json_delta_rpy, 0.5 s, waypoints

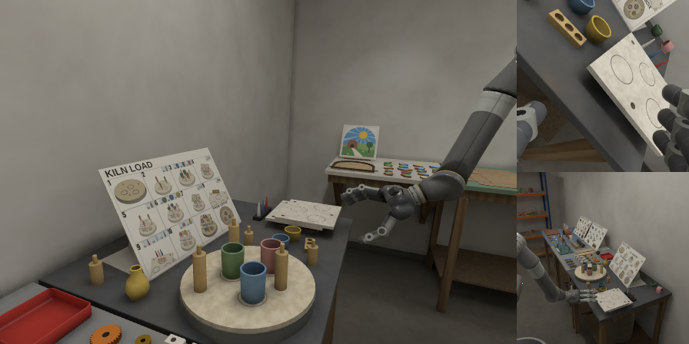R 618 -62 72, 80 30 -52, 59 -52 62, 128, tips 0 -77 176, 30 74 178, 0 74 178, -30 74 178. Base. Camera 338 837 441, 59 -77 -24, -79 -61 2

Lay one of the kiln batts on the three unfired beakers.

{"arm": {"position": {"x": 21.2, "y": -27.6, "z": -8.9}, "rotation": {"roll": 36.3, "pitch": -4.4, "yaw": -15.3}, "grip": 0.85, "thumb": {"thumb_x": 0.0, "thumb_y": 0.0, "thumb_z": -0.1}, "index": {"index_x": 0.0, "index_y": 0.3, "index_z": 0.0}, "middle": {"middle_x": 0.0, "middle_y": -0.5, "middle_z": -0.1}, "ring": {"ring_x": 0.0, "ring_y": 0.3, "ring_z": -0.1}}, "base": {"forward": -0.1, "left": 0.0, "turn_left": 0.0}}
